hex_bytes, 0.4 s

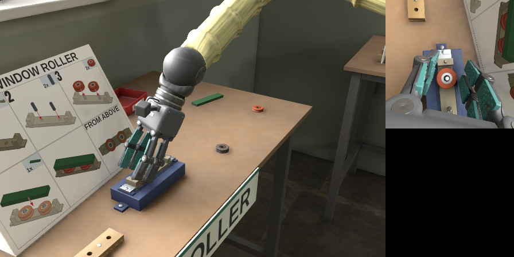R -113 456 716, -42 85 -31, -60 -1 80, 47. Camera 523, 0 45 89, 100 -1 0

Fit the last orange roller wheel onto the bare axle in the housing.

8748156D97F480281B8C3
